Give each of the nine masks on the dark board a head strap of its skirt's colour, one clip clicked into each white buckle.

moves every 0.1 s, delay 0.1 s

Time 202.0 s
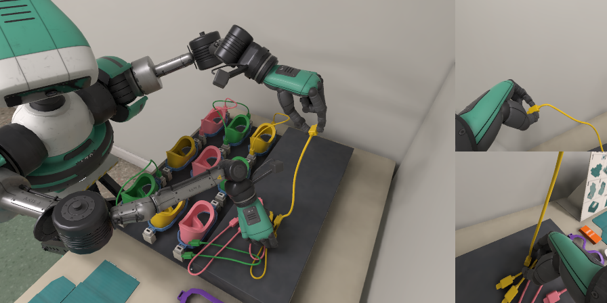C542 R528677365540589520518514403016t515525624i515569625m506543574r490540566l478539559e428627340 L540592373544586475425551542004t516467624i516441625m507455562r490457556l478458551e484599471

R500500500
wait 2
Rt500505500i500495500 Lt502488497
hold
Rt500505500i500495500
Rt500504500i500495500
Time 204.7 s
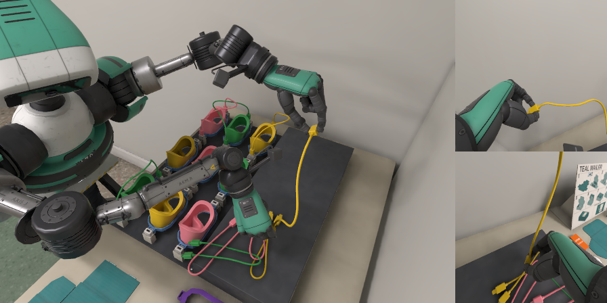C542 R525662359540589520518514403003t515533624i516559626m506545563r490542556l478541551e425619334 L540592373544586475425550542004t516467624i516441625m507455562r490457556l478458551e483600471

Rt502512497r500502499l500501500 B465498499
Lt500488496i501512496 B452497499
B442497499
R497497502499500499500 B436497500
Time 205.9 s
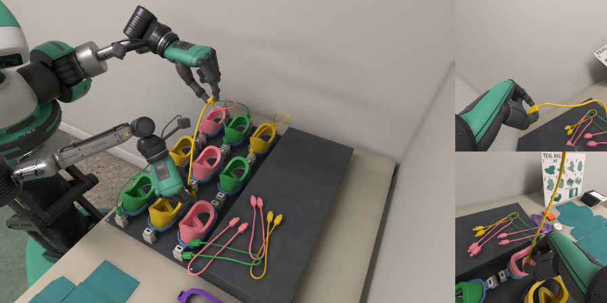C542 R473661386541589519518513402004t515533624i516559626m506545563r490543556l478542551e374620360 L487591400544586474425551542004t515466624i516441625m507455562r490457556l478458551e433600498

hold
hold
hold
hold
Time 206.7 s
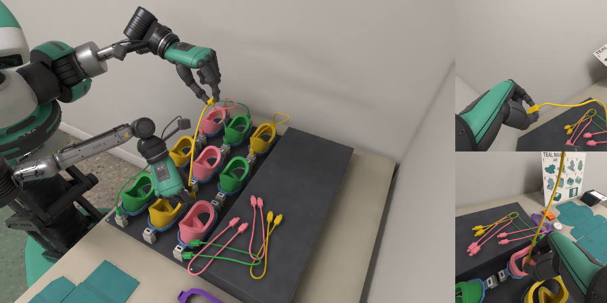C542 R474662385540589520518513402004t515533624i516559626m506545563r490543556l478542551e375620360 L489592399544586475425550542004t515466624i516441625m507455562r490457556l478458551e433600497

hold
R496499498499497500500 L498504505501500502500
R491499494498492501500 L497511510503500504500
R484499487497485502500 L495521518506500507500
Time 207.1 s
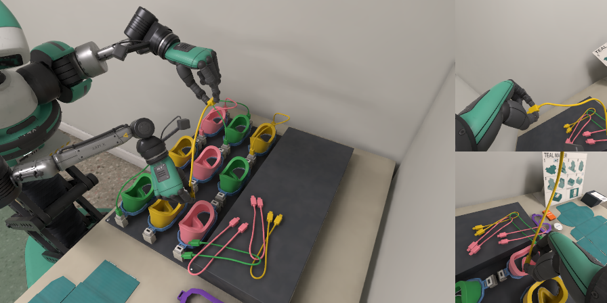C542 R473662384539590520522512403004t515533624i516559626m506545563r490543556l478542551e373619357 L488594401542588476424548543004t515466624i516441625m507455562r490457556l478458551e433600499

R477498482496479503500 L493529525508500510500
R470498477494473503500 L491538534510500513500
R467498477493470503500t503513496e463496456 L490543539511500515500
R468499482492470502500e463496462 L489546541511500515500
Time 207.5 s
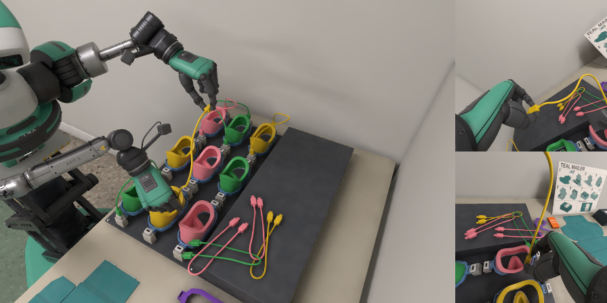C542 R462662376527593524553507415004t516533624i516559626m506545563r490543556l478542551e362619341 L485609413527596487417530548004t515466624i516441625m507455562r490457556l478458551e432605507

R472499490493472501500e468497471 L488546542510500513500
R480501505494478501500 L487547543508500511500
R488503520496484500500 L486547543507500508500
R496505537497489500500 L485547544505500506500
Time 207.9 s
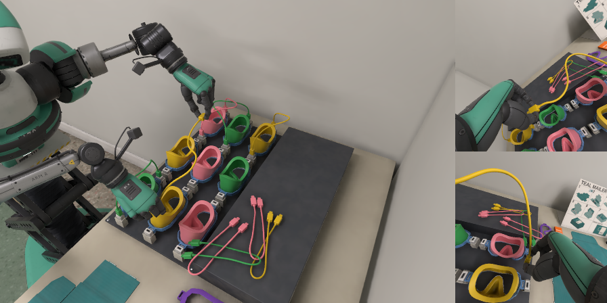C542 R453662377518596523576501436004t517533624i516559626m506545563r490543556l478542551e353618333 L479628430512599499414511550004t515466624i516441625m507455562r490457556l478458551e428612520

R501506546498492500500 L484547545503500504500
R503505551499494501500 L483547545502500503500
R504505551499495500500e524498524 L483547544502500503500
R505505554499495500500t500512496e526497529 L483547543502500503500
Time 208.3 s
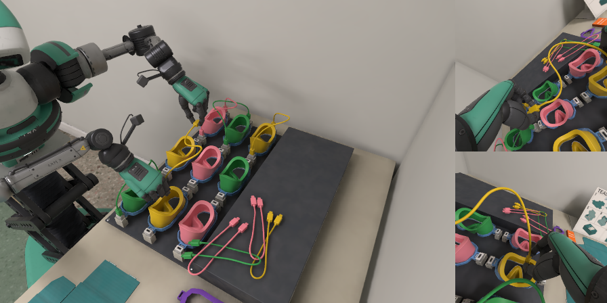C542 R453665396515596522582500443004t517533624i516559626m506545563r490543556l478542551e362619341 L472647448508600502414506551004t515466624i516441625m507455562r490457556l478458551e417619537

R507504556499495499500t500513496i502486495e527499533 L483546542502500503500
R508504555499496500500e526501535 L484543539
R508503550499497500500 L486538534501500502500
R507502537499497500500 L490528525501500502500
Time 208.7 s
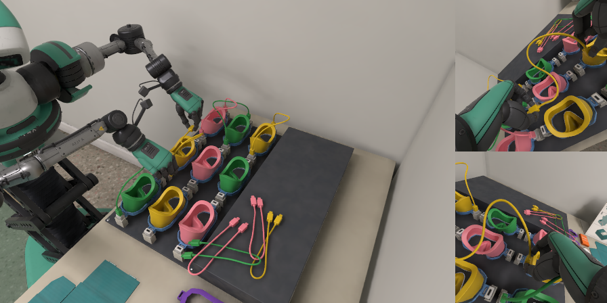C542 R456667418514597521586499448003t516534624i516559625m506545563r490543556l478542551e372619354 L466665464505600504414503551004t515466624i516441625m507455562r490457556l478458551e402623549

R505501524 L493518515501500502500
R502500511 L497508507501500501500
hold
L500499500
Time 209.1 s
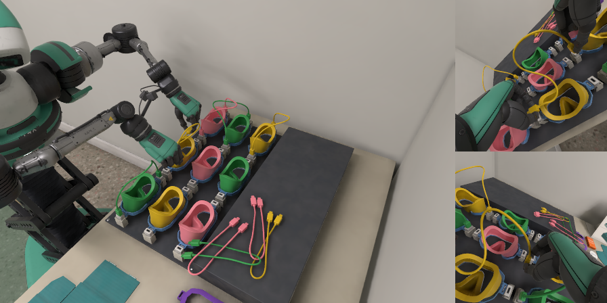C542 R458667424514597521586498450003t516534624i516559625m506545563r490543556l478542551e375620359 L464670468504600505414501551004t515466624i516441625m507455562r490457556l478458551e398623551

R500500499
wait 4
R500500500
hold
hold
hold
L501503500t501491498i502510497
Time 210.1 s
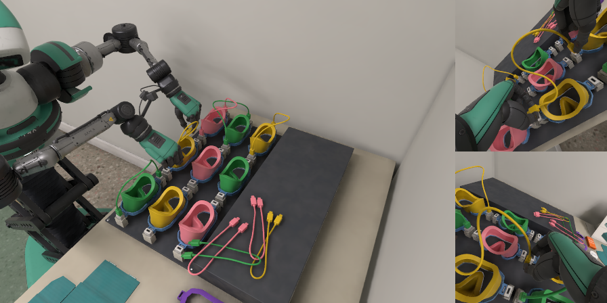C542 R458667424514597521586498450003t516534624i516559625m506545563r490543556l478542551e375620359 L464669468504600505414501551004t515466624i516441625m507455562r490457556l478458551e398623551

L502506501t501492498i501508497
L503510501t501493499i501506498
L503511501500499499500t501494498i501505498m500500501r500500501l501500501
L501511500m500501502
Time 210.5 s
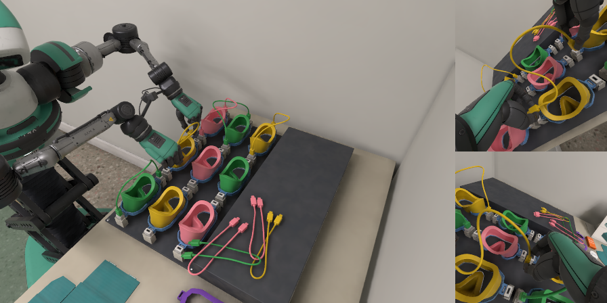C542 R458667424514597521586498450003t516534624i516559625m506545563r490543556l478542551e375620359 L466673468504600505414501550005t516467625i516440625m507455562r490457556l478458551e399623551

L499511499t500495498i500504499m500501503r500501502l501501502
L498510497t500495499
L498509496m500500502r500501502l500501502
L498507496
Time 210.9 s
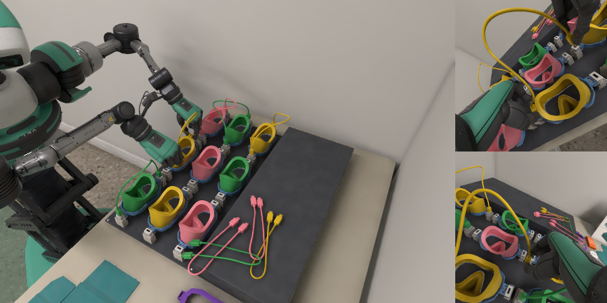C542 R458667424514597521586498450003t516534624i516559625m506545563r490543556l478542551e375620359 L465677467505600505413501550004t515467624i516439625m507456565r490458558l479459553e399623551

L498505497i501504499m500500502
L498502497r500500501
Lt502496499l501500501
hold
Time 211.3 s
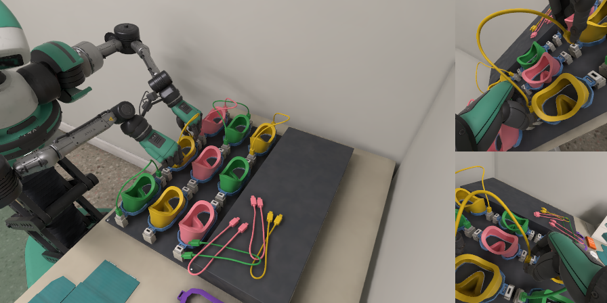C542 R458667424514597521586498450003t516534624i516559625m506545563r490543556l478542551e375620359 L465678467505600505413501550004t514467624i516439625m507456567r490458560l478459554e400623550

Lt503496499
hold
Lt504493498i501507498m499500501
L499499499t504488497i502511497m500500499r500500499l500500499
L500498501t504487496i502512496m500500498r500499498l500499498
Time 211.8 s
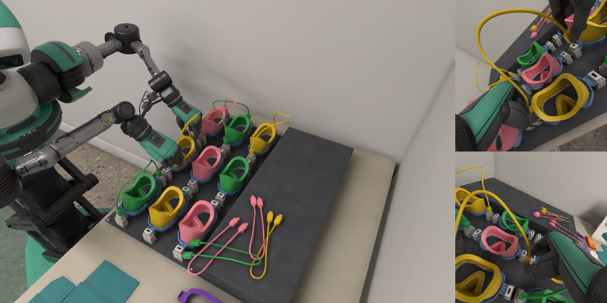C542 R458667424514597521586498450003t516534624i516559625m506545563r490543556l478542551e375620359 L465678467505600505413501550004t514466624i516439625m506456567r490458560l479459554e400623550

L502497504i502512496m500500497r500499497
R498501500 L505495508497501502500i501513496m500500497l500499498e494502504
R493504503501499499500 L508494514491501506500t502490497i501511497m500499498r500499498e486503508
R488508507502499498500 L510495518485500509500m500499498l500500499e482504509
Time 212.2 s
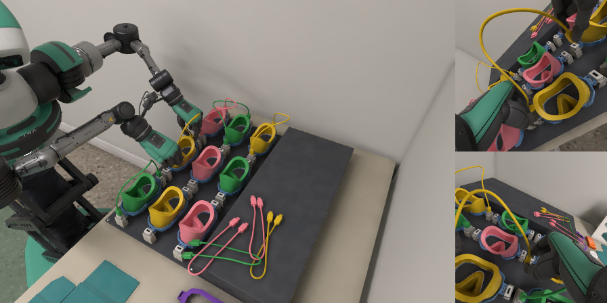C542 R457668424514597521586498450003t516534624i516559625m506545563r490543556l478542551e374620359 L466677469503600503414501550003t516466624i516440625m507456564r490458557l478458552e397624552

R483512511502498497500 L510495519482500510500t501489497i502511496
R480515512503498497500 L508496516483500509500i502512496
R479516512503498498500 L505497509489500506500t500487496
R481514510503498498500e497507494 L503499503t500486496i502512496
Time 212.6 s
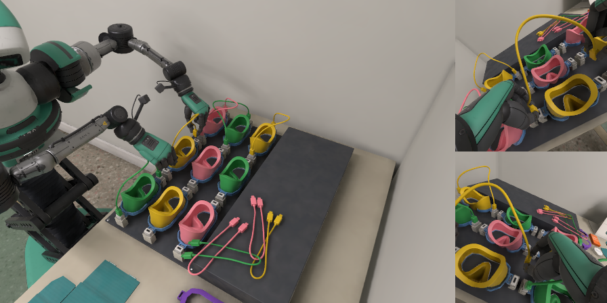C542 R451673428518595525588497452003t516534624i516559625m506545563r490543556l478542551e373624356 L469675475490598480414501551004t516466624i516440625m507455563r490457556l478458551e391625554

R485511508502498498500e498504496
R490507505502499499500 L500500500500500500500
R495503503
hold
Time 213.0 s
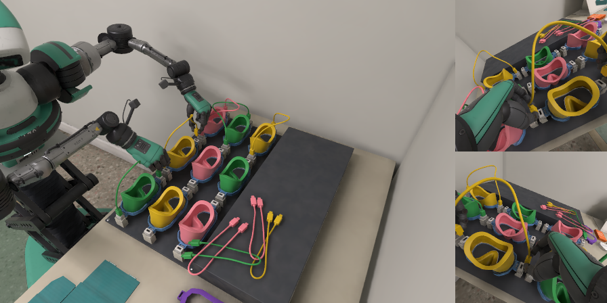C542 R445677431519594529589497454003t516534624i516559625m506545563r490543556l478542551e372625354 L470675475489597479414501551003t515466624i516440625m507455563r490457556l478458551e392625554

hold
R501502502 L499501498501500499500
R502503503501500499500 L498503496502501497500
R502506504 L497505495503501496500
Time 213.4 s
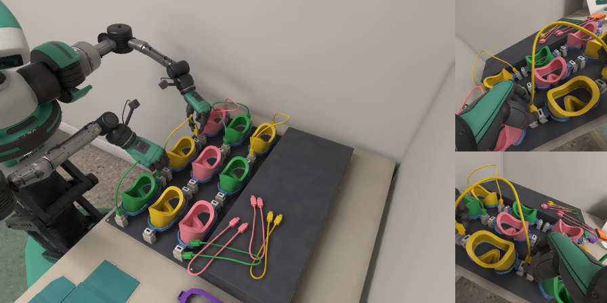C542 R446677432519594529589497454003t516534624i516559625m506545563r490543555l478542551e372625355 L470676474490598480414502551003t515466624i516440625m507455563r490457556l478458551e392625554

R502507504502500499500 L497507496503501497500
R502507503 L498507497502501498500
R501506501 L499507499
R500506501 L500506500
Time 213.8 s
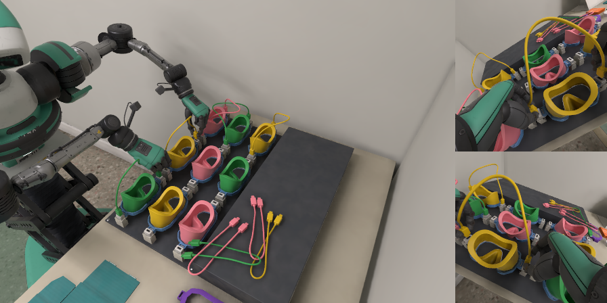C542 R446680433519593531589497454003t516534624i516559625m506545563r490543555l478542551e373627355 L469679473493598483415503552003t515466624i516440625m507455563r490457556l478458551e392625554

R500506501 L500506500
R500505500 L500504500
R500505500 L499504500
hold
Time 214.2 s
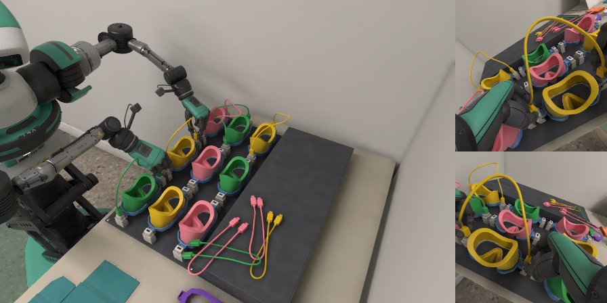C542 R446681433520593531589496454003t516534624i516559625m506545563r490544555l478542551e373628356 L469680473494598483415504552003t515466624i516440625m507455563r490457556l478458551e392625554

hold
L500503501
hold
hold
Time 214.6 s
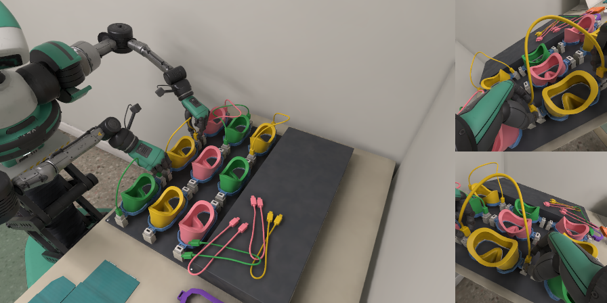C542 R446681433520593531589496454003t516534624i516559625m506545563r490544555l478542551e373628356 L469680473494598483415504552003t515466624i516440625m507455563r490457556l478458551e392625554

R500504500498501501500 L500504500
R500505500496501502500t501519493i503480492r500500501 L500505501501499501500t502480493i503519493
R500506501494501503500t501523491i504476490 L500506501t503476491i504522491
R500507500494501503500 L500507501500498501500t503475490i504523490
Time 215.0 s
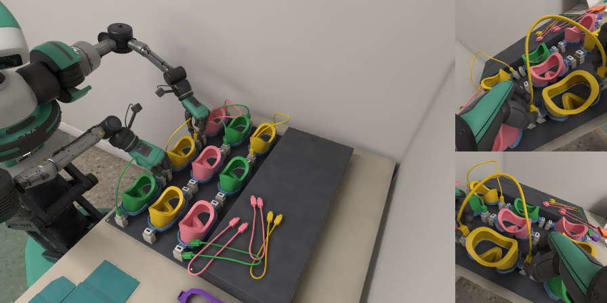C542 R446682433519595526588496453003t516534624i516559625m506545563r490544555l478542551e374628358 L469680473494598483414503551003t515465624i517440625m507455563r490457556l478458551e393625554

R500508500494501503500t502523491 L500508501500498501500
R500508500495501503500 L500508501
R500508500496501502500
Re502498504
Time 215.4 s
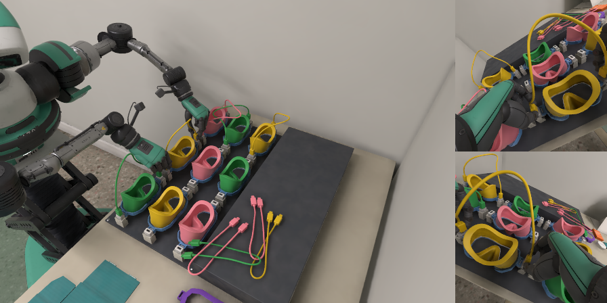C542 R446682433517597520587495452002t517535624i517560626m506545563r490544555l478542551e375627361 L469680474494598483413504550002t515464624i521440625m507455563r490457556l478458551e392625554

R500507500499500501500
hold
hold
R500505500t502532485i505466482 L501507500500495501500t504467484i501532483
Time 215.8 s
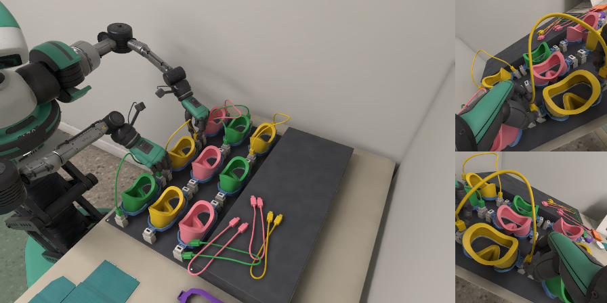C542 R446682433517597519587494452002t517535624i517560626m506545563r490544555l478542551e375626361 L469680474494598483413504550002t515464624i521440625m507455563r490457556l478458551e392625554

R500503500t503534483i506464480 L500508501500490501500t504465482i501534481
L500511501501491501500
L499515502t506464482i505534481
Rt503535483i507464480 L499519502
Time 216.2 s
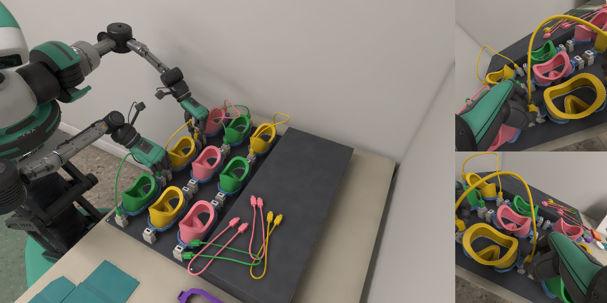C542 R446682433517597519587494452002t517535624i516559626m506545563r490544555l478542551e375626361 L469681473496598483409504541001t513464624i517440625m507455563r490457556l478458551e392624554

L499521502
R501510500t503535482i507463479 L500521502i506535481
R500515500 L500516503
R500519500 L501510502
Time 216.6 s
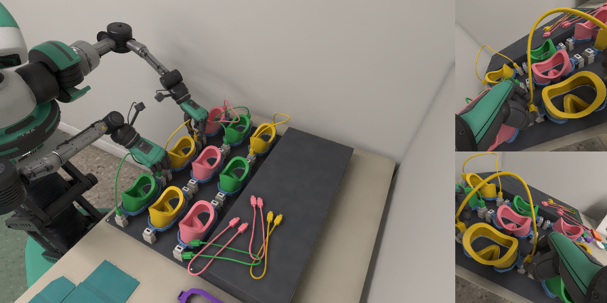C542 R446682433517597519587494452001t517536624i516560626m506545563r490544555l478542551e375626361 L469682473497598482409505541002t513464624i517441625m507455563r490457556l478459551e392624554

R501521500 L502504502
R501518501 L502503502
R500516499
R501510499
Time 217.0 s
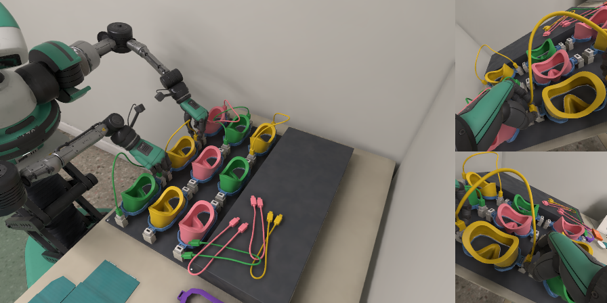C542 R446684433518596519587493452001t517536623i517560626m506545563r490544554l478542551e375627361 L469682473496598483409503541002t513464624i517441625m507455563r490457556l478458551e393624554

R501504499
R501503499
R501504499 L501504502500500501500
hold
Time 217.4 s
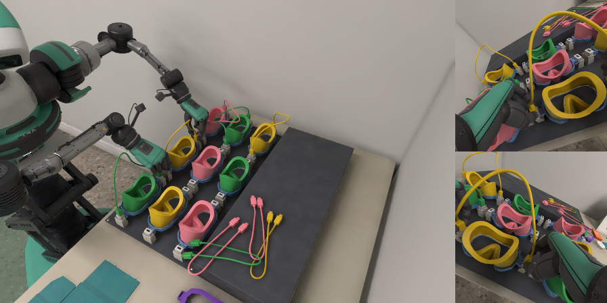C542 R446683433517597519587495452002t517536624i517559626m506545563r490544555l478542551e375627361 L469682473496598483409503541002t513465624i517441625m507455563r490457556l478458551e392624554

hold
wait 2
R501503499t503531485i506466482m500500501r500499502 L501503502t506467484i505531484m500500501
R500502500t500516494i502482492m500498503r500500503l501498503 L501502501t504482493i502518493m500500502r500500503l501502502
R500501500t498497500i499502499m500500506r500497508l501498506 L500501501t502500499i499500499m500500506r500504506l501502507
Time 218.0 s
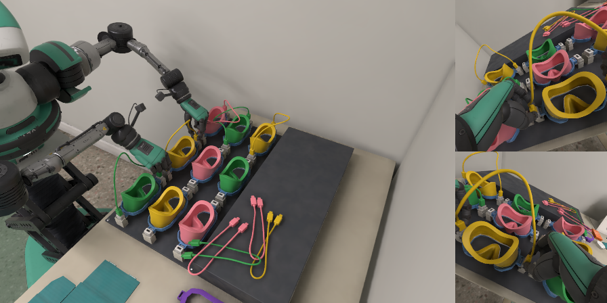C542 R446683433516597519587495452002t517535624i516560626m506544564r490543555l478542552e375627361 L469682473495598483409503542002t513465624i516441625m507455563r490457556l478459552e392624554

R500500500t498490501i499509500m500499507r500497510l501498507e500496500 L500500500t502507500i499494500m500501506r500502505l501501505
R500498499t498488501i499510500r500498511 L500498501t502507500i499492500m500501505r500501504l501501504
R500496499t499490500i500509500m500500502r500500509l500499503 L500495500t502507501i499493501r500501504l501500503
R499489498t500496500i500503500m500500502r499501507 L501488502t500503501i499497501m500500502r500500505l501500504
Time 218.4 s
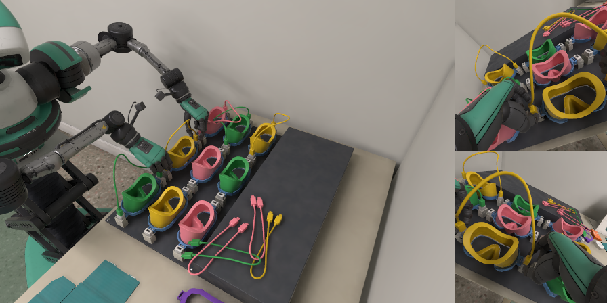C542 R445682433516597519587495452017t515525625i515570625m506543570r490540564l479539559e375625361 L469681473495598483409502541013t515472624i515434625m507456570r490459563l479461558e392624554

R499479496t501500500i500499500m500500502r499501505 L503478503t500500501i500501500m499500502r500500505l500500504
R498465494 L504464504t500498500i500502500r500500503l500500501e498504501
R497453494t500501500m500500502r500500499 L504452505m500500502r500501500l500500499
R495445493m500500502e494473492 L504444507m500500502r500500499
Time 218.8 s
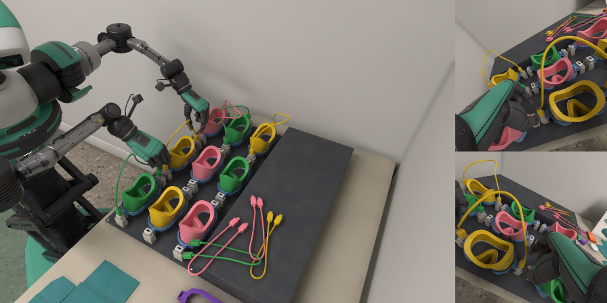C542 R445669431516597519587495452017t515524624i515569625m507543572r490540569l478539559e374620358 L470668475495598483409503541012t515472625i515434626m506456571r490460567l479461561e391625555

R495444493500499499500e493472492 L504444507500500500500m500500502
R497454494r500500498 L504454505m500500502
R498469495 L502469503
R499485498 L501484502
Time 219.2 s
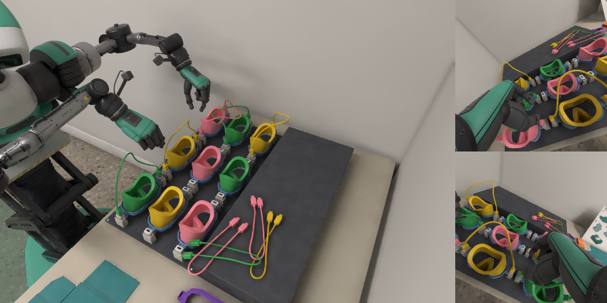C542 R443651429517597519588494452017t515524624i515569625m507543574r490540567l478539559e372611356 L471650477495598483409503541012t515472625i515434626m506456574r490460566l479461560e393624554

R500494499 L501494501
hold
hold
hold
hold
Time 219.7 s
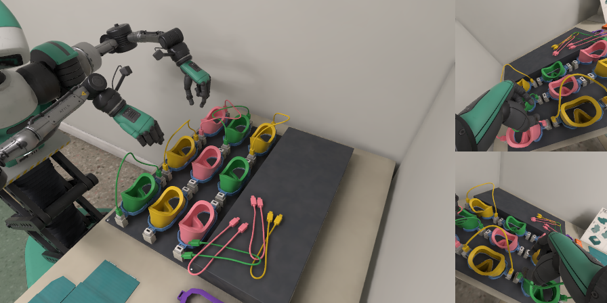C542 R443650429517597519588494452017t515525624i515569625m507543574r490540566l478539559e372611356 L471648478495598483409503541011t515472625i515434626m506456574r490460566l479461560e393624554

hold
L500501500
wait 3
B501500500
B506501500
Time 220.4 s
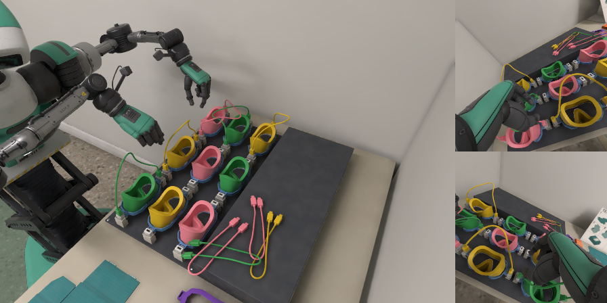C542 R443650429517597519588494452017t515525624i515569625m507543574r490540566l478539559e372611356 L471648478495598483409503541011t515472625i515434626m506456574r490460566l479461560e393624554

B512502501
B519504501
B525504501
B531505501
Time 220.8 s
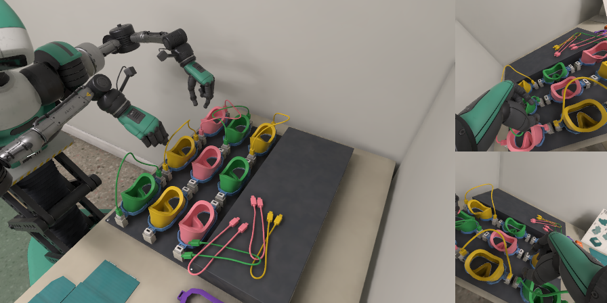C542 R449650427517597519588494452017t515525624i515569625m507543574r490540566l478539559e378611354 L477648476495598483409503541011t515472625i515434626m506456574r490460566l479461560e400624551

B535506502
B539507502
L501500500 B541507502
B543508503
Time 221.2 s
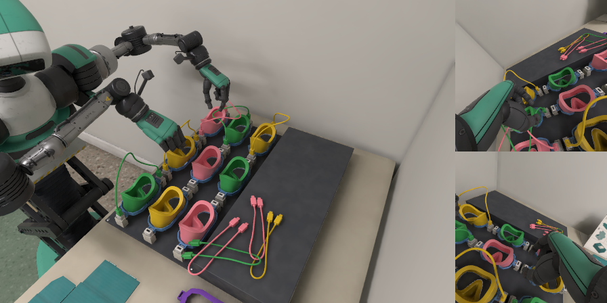C542 R464650422517597519588494453017t515525624i515569625m507543574r490540566l478539559e393611349 L492648471495598483409503541011t515472625i515434626m506456574r490460566l479461560e413624546

B543508503
B542508502
B539507502
B537506502
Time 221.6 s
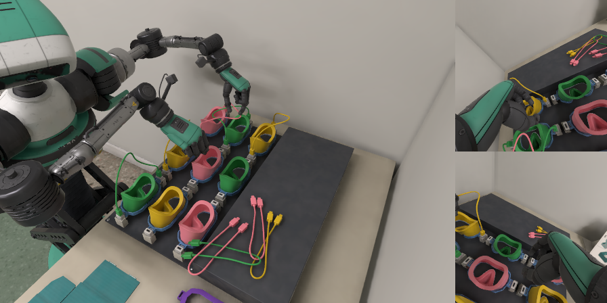C542 R480650417516597519588494453017t515525624i515569625m507543574r490540566l478539559e410611343 L508648466495598483408503540011t515472625i515434626m506456574r490460566l479461560e429624541

B533505502
B528505501
B522504501
B516503501
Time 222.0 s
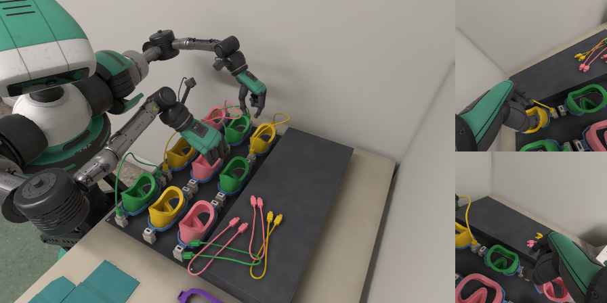C542 R492650413516597519588495454017t515525624i515569625m507543574r490540566l478539559e421611339 L519649462495598483408503540011t515472625i515434626m506456574r490460566l479461560e439624537

L498499501500500499500 B509501501
hold
hold
hold
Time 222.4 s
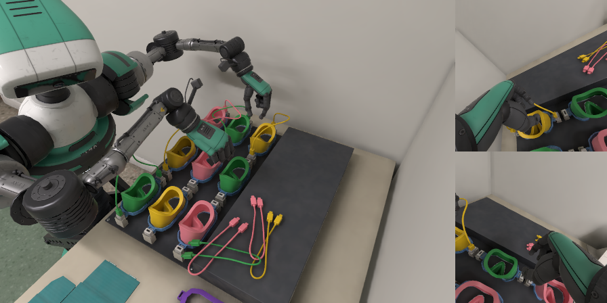C542 R494650413516597519589494454017t515525624i515569625m507543574r490540566l478539559e423611339 L521648462496598483408503540011t515472625i515434626m506456574r490460566l479461560e441624537

hold
hold
hold
hold
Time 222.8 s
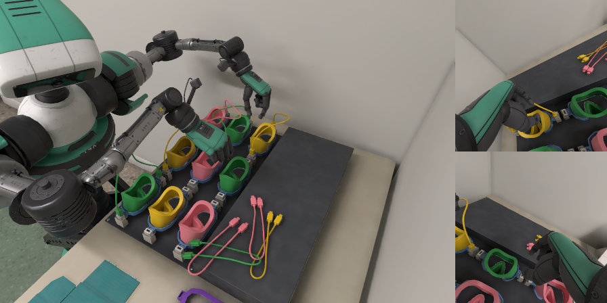C542 R494650413516597519589494454017t515525624i515569625m507543574r490540566l478539559e423611339 L521649462496598483408503540011t515472625i515434626m506456574r490460566l479461560e441624537

hold
R500500496 L501500493
R501501492 L502500485501501500500
R502502484 L504502471502502499500
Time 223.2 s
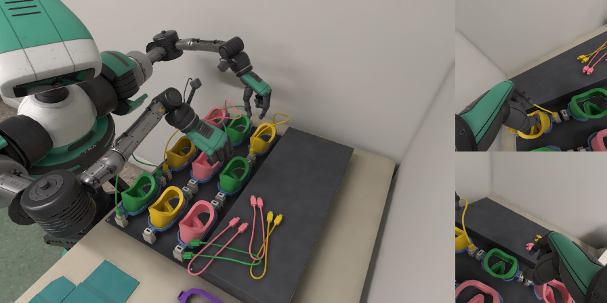C542 R494650412516597519588494454017t515525624i515569625m507543574r490540566l478539559e423611337 L521649460496598483408503540011t515472625i515434626m506456574r490460566l479461560e443624536

R503502477 L506505459503502499500
R504502468501501500500 L507510448503503499500
R505503462 L508514444503504499500
R505504458501501501500e482504475 L508517442503504498500
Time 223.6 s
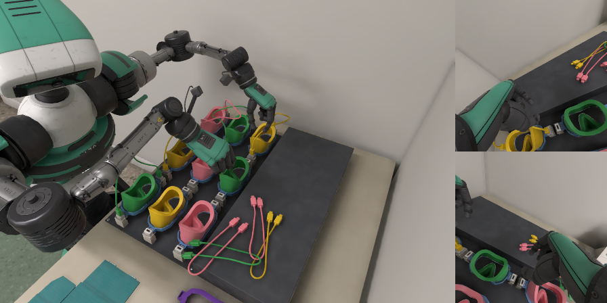C542 R495651400516597520588495453016t515525624i515569625m507543574r490540566l478539559e418613330 L524652441496599487410502544011t515472625i515434626m506456574r490460566l479461560e457621528

R506504457e481503476 L509518441503503498500
R506503457e481502478 L508518441503503498500
R506504457501501500500 L508519442503503498500
R506503456 L508519442503504498500e532498454
